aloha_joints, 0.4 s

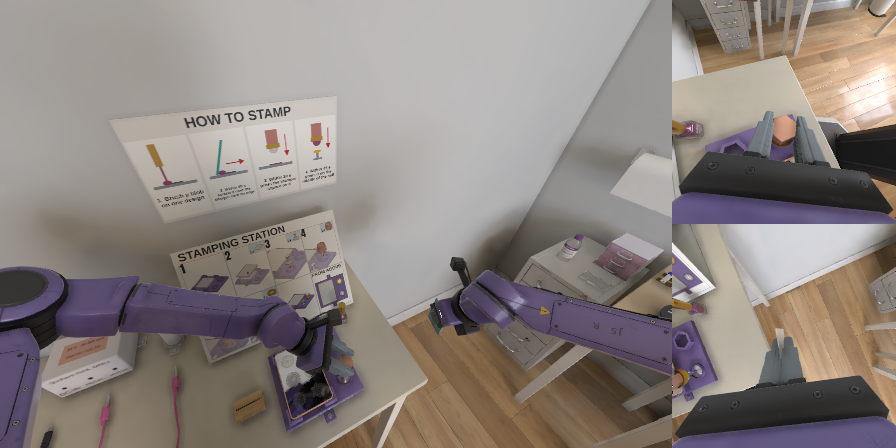R joints 117 73 53 131 51 71 30, 467 -249 918, 40 8 -91, 21 -98 0, 4. L joints 102 37 56 118 106 25 -43, 386 -26 870, -5 -68 -73, -100 8 0, 30. Torso joints 735. Base. Camera 136 -1 1464, 78 -1 -62, -1 -100 0
[1.775, 0.637, 0.972, 2.060, 1.858, 0.444, -0.757, 0.32, 2.047, 1.274, 0.929, 2.278, 0.885, 1.239, 0.531, 0.04, 0.735, 0.000, 0.000, 0.000]

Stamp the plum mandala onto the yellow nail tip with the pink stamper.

[1.763, 0.630, 0.970, 2.049, 1.858, 0.438, -0.761, 0.29, 2.045, 1.271, 0.930, 2.275, 0.887, 1.237, 0.531, 0.00, 0.735, 0.000, 0.000, 0.000]
